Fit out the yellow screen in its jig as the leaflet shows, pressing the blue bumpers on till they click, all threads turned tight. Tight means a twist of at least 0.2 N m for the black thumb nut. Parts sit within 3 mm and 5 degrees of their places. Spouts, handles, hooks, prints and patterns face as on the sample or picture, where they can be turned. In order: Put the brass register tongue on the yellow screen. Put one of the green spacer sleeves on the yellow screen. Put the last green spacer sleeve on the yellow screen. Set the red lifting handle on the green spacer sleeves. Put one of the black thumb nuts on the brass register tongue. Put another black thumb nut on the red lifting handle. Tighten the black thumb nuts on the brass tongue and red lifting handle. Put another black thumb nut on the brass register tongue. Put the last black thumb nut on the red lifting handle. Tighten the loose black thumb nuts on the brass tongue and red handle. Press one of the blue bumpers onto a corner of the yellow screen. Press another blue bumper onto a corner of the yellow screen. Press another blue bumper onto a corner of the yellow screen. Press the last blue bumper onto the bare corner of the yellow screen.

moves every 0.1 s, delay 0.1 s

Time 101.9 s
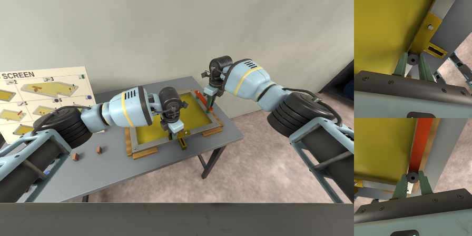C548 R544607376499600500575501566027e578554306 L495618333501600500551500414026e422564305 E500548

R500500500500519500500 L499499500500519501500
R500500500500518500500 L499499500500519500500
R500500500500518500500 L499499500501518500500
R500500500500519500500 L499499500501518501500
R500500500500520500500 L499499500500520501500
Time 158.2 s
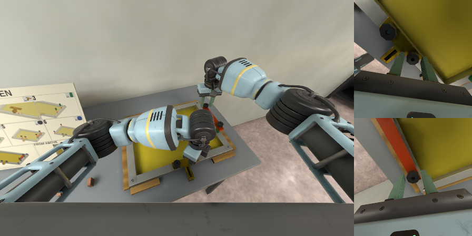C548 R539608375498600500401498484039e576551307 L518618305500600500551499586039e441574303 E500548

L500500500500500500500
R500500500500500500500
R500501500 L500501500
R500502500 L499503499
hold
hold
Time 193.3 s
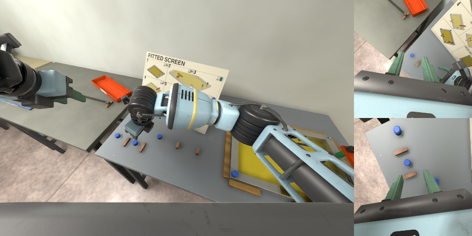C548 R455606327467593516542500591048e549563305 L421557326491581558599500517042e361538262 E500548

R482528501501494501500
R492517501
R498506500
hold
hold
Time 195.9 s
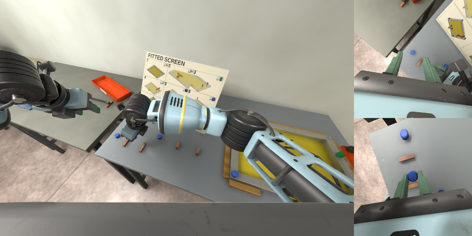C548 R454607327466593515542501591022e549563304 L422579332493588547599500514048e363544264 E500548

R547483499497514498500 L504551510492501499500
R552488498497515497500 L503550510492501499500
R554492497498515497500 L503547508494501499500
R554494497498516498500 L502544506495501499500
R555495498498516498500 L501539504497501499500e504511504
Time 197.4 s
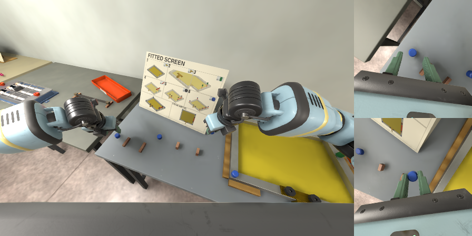C548 R541595323493595530597500526022e618557286 L424614337496594533599500511048e367556269 E500548

R554495498502516500500
R554495498502515500500
R554494498502515500500
R553494498503515500500
R551495498503515500500
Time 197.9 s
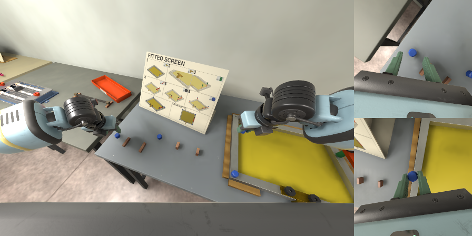C548 R570592322501594534600500497022e635553265 L424614337496594534599500511048e367556269 E500548

R544496498503513500500
R535497498502510500500
R519498499501505500500
hold
hold
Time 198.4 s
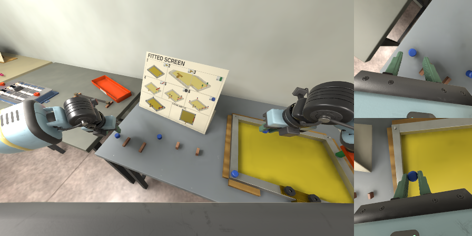C548 R585590321506593537598500482022e641550253 L424614337496594534599500511048e367556269 E500548

hold
R500500500
hold
L500505501
L500514504
L500520506
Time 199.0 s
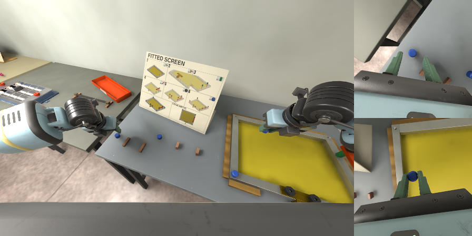C548 R585590321506593537598500482022e641550253 L424617338496594534599500511048e367557270 E500548

L500520505
L499518503
L499516501
L500512500
hold
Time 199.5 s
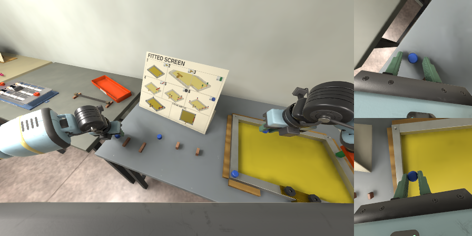C548 R585590321506593536598500482022e641550253 L424626340496594533599500511048e369561271 E500548

hold
L500500500500500500460
L500500500500500500460
L500500500500500500460
L500500500500500500471
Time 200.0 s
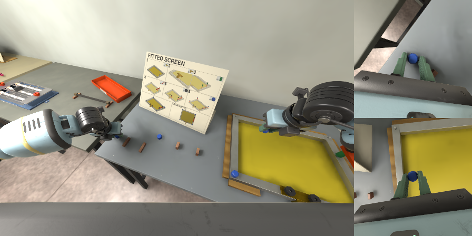C548 R585590321506593537598500482022e641550253 L424626340496594533599500511022e369561271 E500548

hold
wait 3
R499505514e496500510 L500486500
R498510529 L500472500
R498514541500499500500 L499463499
R498517546 L498461495
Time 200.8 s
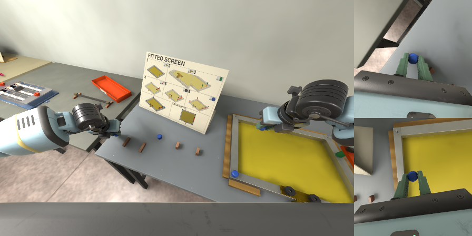C548 R584593330506593536598500483022e637552261 L424618339496594534599500511022e368558270 E500548

R498518548501499500500 L496461489500499500500
R498519548501499499500 L493463483501498500500
R498521545501498499500 L490465476501497501500
R498523541 L489467472502497501500e487483478
R498525531 L489472472502498500500e488484476
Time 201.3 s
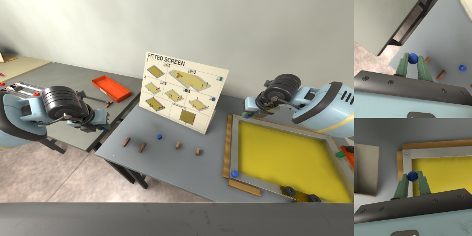C548 R583604355505593536599500485022e627559276 L420598331495593535599500514022e362549262 E500548

R499524520 L491479476501498500500e490488479
R500516510 L494488486
R500506504
hold
hold
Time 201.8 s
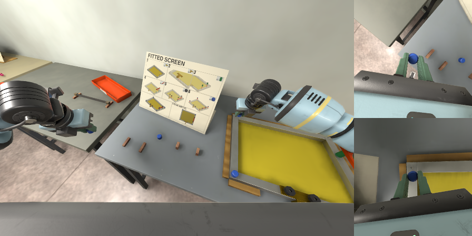C548 R582612363505593537599500485022e623562279 L417590323494593537599500517022e359546256 E500548

hold
hold
R500499499
hold
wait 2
R500503507500499501500
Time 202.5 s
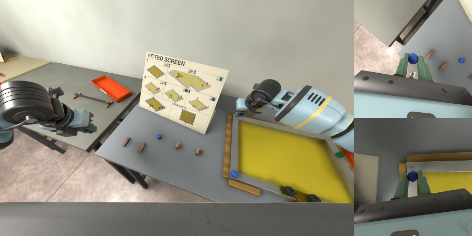C548 R582612362505593537599500485022e623562279 L417590323494593537599500517022e359546256 E500548

R501506513
R501509513
R500508509
R500505504
R500502501
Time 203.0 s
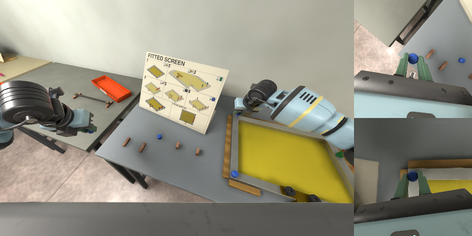C548 R582615368504593537599501486022e620563281 L417590323494593537599500517022e359546256 E500548

hold
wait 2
R500501501
R500502501
R500504500
R500505500
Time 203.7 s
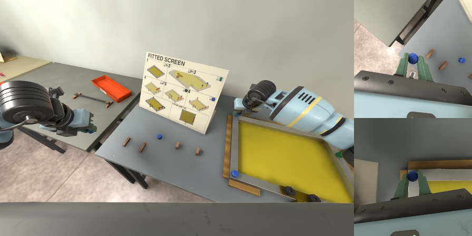C548 R583616368504593537599501486022e620564281 L417590323494593537599500517022e359546256 E500548

R500506500
R500506500
R500507500
R500510500
R500512500
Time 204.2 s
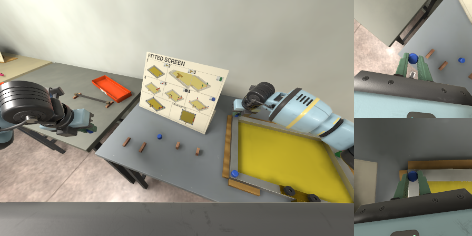C548 R583618368504592538599501486022e620565282 L417591323494593537599500517022e359546257 E500548

R500515500
R500517500e499502501
R500520500
R501514501
R501516501
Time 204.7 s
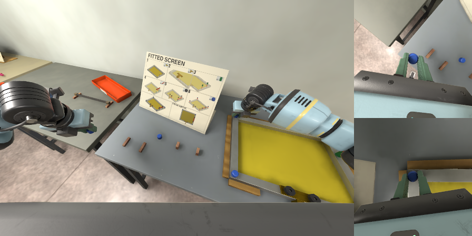C548 R583619368504592538599501486022e620564282 L417590323494593537599500517022e359546257 E500548

R501519501
R501521501
R501524501
R501526501
R501503503499500500500 L501501504
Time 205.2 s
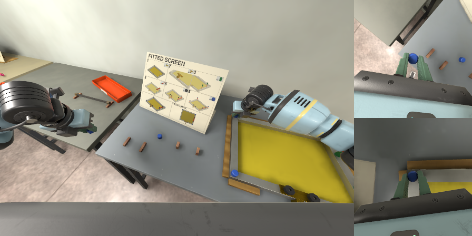C548 R583620369504592540599502486022e620565282 L417590323494593537599500517022e359546258 E500548

R501503501498500500500
hold
hold
R500503502
hold
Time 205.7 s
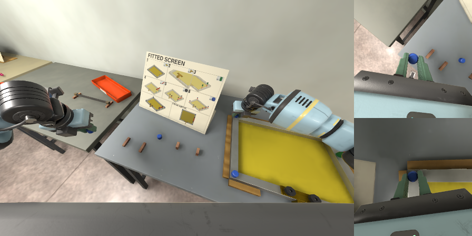C548 R583619368504592539599501486022e620564281 L417590323494593537599500517022e359546256 E500548

R500501501500500500500
hold
L500501500
hold
R500500500
hold
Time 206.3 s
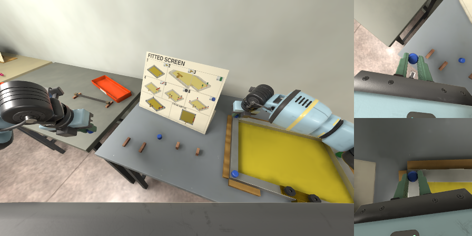C548 R582619368504592539599502486022e620564281 L417590323494593537599500517022e359546256 E500548

hold
hold
R500500500500500500519
hold
hold
hold
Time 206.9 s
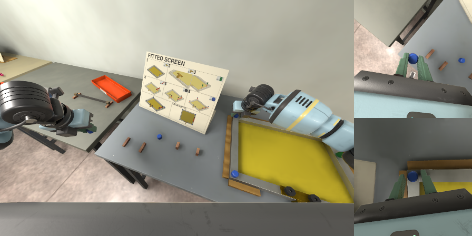C548 R582619368504592539599502486041e620564281 L417590323494593537599500517022e359546256 E500548

R500501500
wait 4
R500501500499500500500
R500501500498500500500
hold
hold
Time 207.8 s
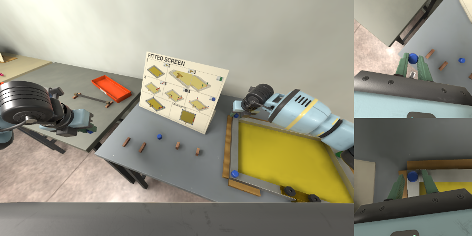C548 R582619368504593537599501486041e620564281 L417590323494593537599500517022e359546256 E500548

R500488500
R498475499500499500500
R491468495500498501500
R481473488499496501506
R469481481498494501500
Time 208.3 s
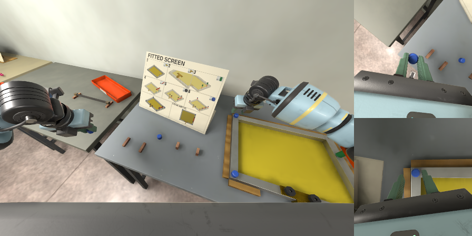C548 R578608365502593537599502489047e621560281 L417590323494593537599500517022e359546256 E500548

R460490476498492502500
R455495473498491503500
R454498472498491503500
R453500473498490502500
R453501475499490502500e488502510
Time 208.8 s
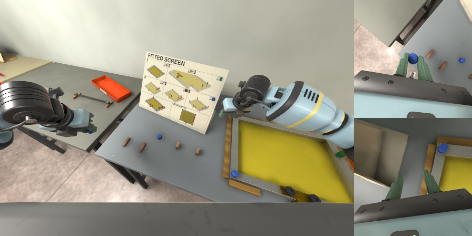C548 R555605351493594534600505506047e618562284 L417591323494593537599500517022e359546256 E500548

R451501478499490502500
R450500481499489501500
R449500483500489500500
R449500486501489500500
R448500489501488500500
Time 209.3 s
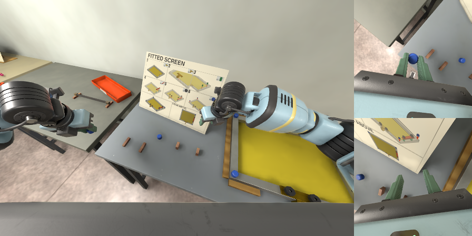C548 R528605341485594531597507525047e606564292 L417591323494593537599500517022e359546256 E500548

R448500491501488500500
R448500493501488499500e462499519
R447500494501488499500
R446501495502488499500
R449503495502489499500
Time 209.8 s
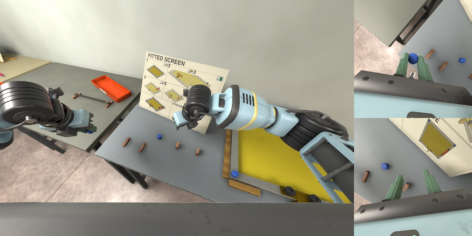C548 R500605337480593530588504546047e585565302 L417590323493593537599500517022e359546256 E500548

R451507496502489499500
R456512496502490499500
R466519497502492499500
R478522498501495500500
R490514499501497500500
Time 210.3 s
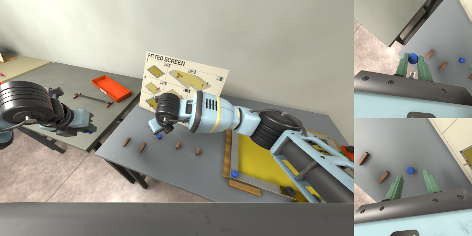C548 R479613335477593529580501560047e567568304 L417591323494593537599500517022e359546256 E500548

R497504500
R500500499500500500500
hold
R500502500 L500500500
R498510502
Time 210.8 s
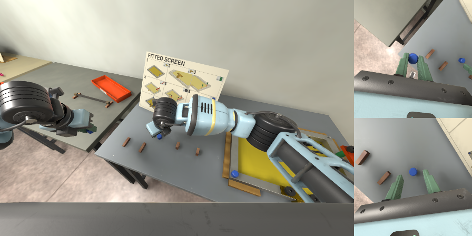C548 R478614335477593529579501561047e566568304 L417590323494593537599500517022e359546256 E500548

R497517503499500500500
R497519502
R498517502
R499516501
R500514500
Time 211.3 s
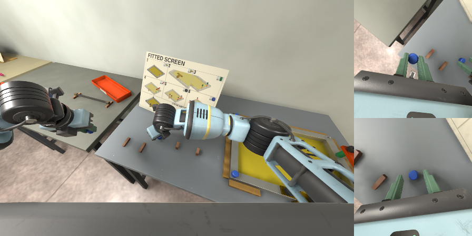C548 R477623336477593528579501561047e564572302 L417590323494593537599500517022e359546256 E500548

R501508500
hold
R500500500
R500500500500500500460
R500500500500500500460
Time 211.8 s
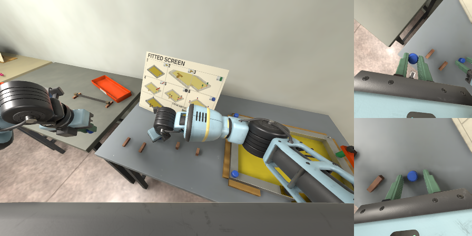C548 R477625336477593528579501561039e564574302 L417590323494593537599500517022e359546256 E500548

R500500500500500500461
hold
hold
hold
R500484500
R500468500
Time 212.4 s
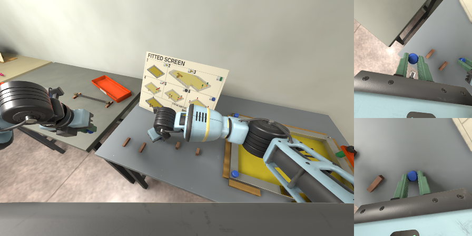C548 R477623336477593528579501561022e565573302 L417590322494593537599500517022e359546256 E500548

R505460499
R511460496500502500500
R522463492500504500500
R533468489499505499500e529483502
R541474486499505499500
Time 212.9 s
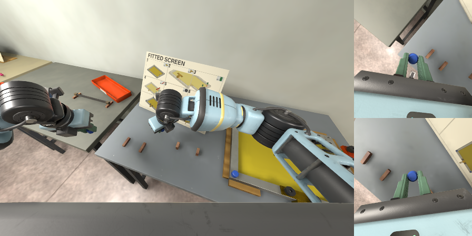C548 R486603333479593529582501557022e574563305 L417590323494593537599500517022e359546256 E500548

R543478485500506499500
R540484486500506499500
R532488488499504500500
R518494493499502500500
hold
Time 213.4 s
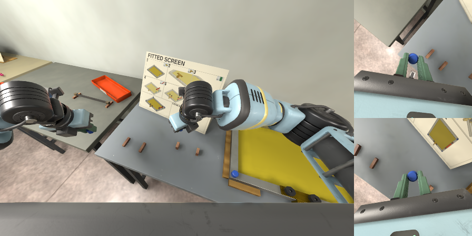C548 R504595326482593531587501550022e589560302 L417590323494593537599500517022e359546256 E500548

R500501500
hold
R500500500
B500498495
B501495487
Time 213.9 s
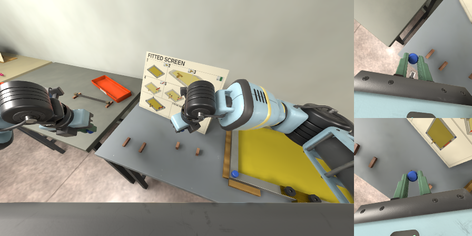C548 R504595326482593531587500550022e590560302 L417590323494593537599500517022e359546256 E500548

B502491477
B503488468
B504484459
B504481451
B505478444
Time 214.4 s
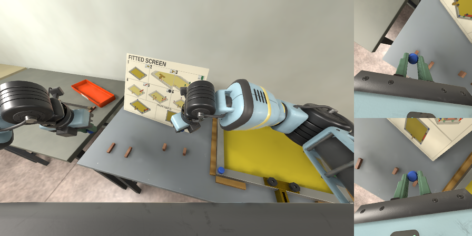C548 R504595326482593531587500550022e590560302 L417590323494593537599500517022e359546256 E500548

B505476438
B505474432
B505472427
B506470423
B506469421
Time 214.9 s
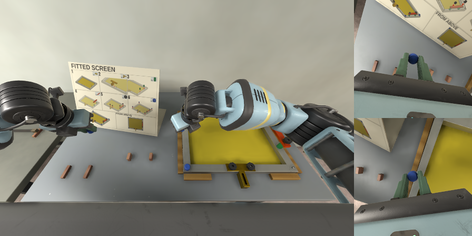C548 R504595326482593531587500550022e590560302 L417590323494593536599500517022e359546256 E500548

B506469419
B505469418
B505468418
B506469421
B506470423
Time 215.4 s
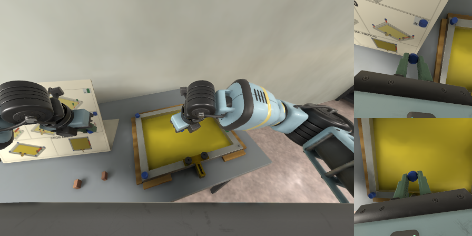C548 R504595326482593531587500550022e589560302 L417590323494593536599500517022e359546256 E500548

B505472427
B505474432
B505477439
B504479445
B504482453
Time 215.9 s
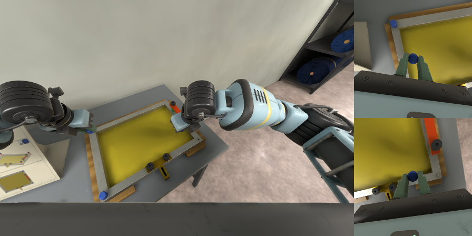C548 R504595326482593531587501550022e589560302 L417590322493593536599500517022e359546256 E500548

B503485461
B503488470
B502492479
B501496488
hold
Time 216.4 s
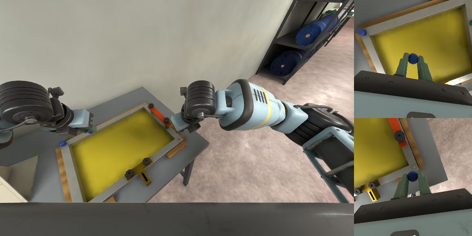C548 R504595326482593531587501550022e589560302 L417590322493593536599501517022e358546256 E500548

hold
hold
hold
hold
R499510499
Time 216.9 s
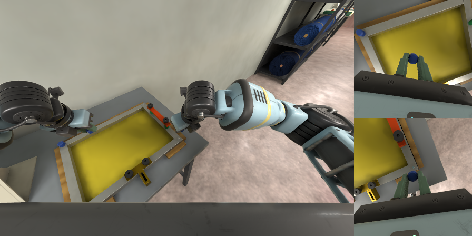C548 R504595326482593531587500550022e589560302 L417590322494593537599500517022e359546256 E500548

R498520499
R499527499
R500529499
R500528499501500501500
R500523500
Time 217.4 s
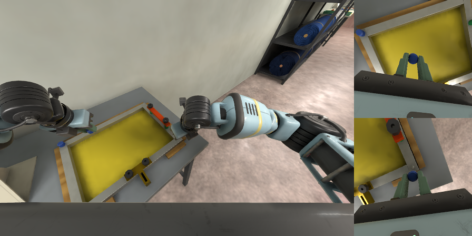C548 R504608326481593531587501550022e590567299 L417590322494593537599500517022e359546256 E500548

R500514500500500500500
hold
hold
hold
R497504505
R494508511
